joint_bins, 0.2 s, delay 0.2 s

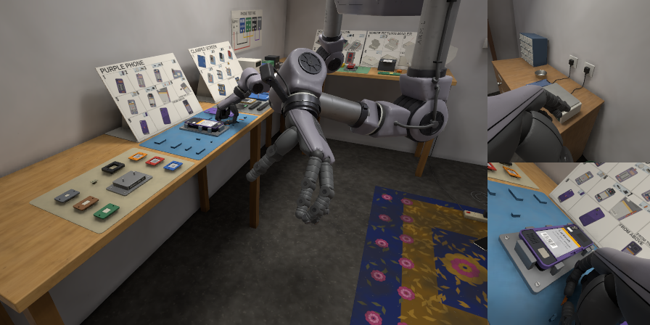R joints -20 22 99 11 -42 22, 373 -404 -1, 1 5 -100, 98 -22 0, 1, tips 16 34 109, 22 56 110, 5 44 68, -11 40 60, -27 38 55. L joints -9 3 116 -46 -91 126, 386 430 206, 60 28 -75, 47 -88 5, 96, tips 15 12 123, 26 -105 124, 5 -106 125, -16 -106 122, -40 -102 103. Torso joints 781. Base. Camera 497 785 457, -14 -87 -48, -99 17 -1

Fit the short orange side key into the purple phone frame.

127 127 129 121 127 137 0 128 128 128 128 128 128 128 128 127 128 128 128 128 128 128 128 128 128 128 128 128 255 128 128 128 128 128 128 128 128 128 128 128 128 128 128 128 128 128 128 128
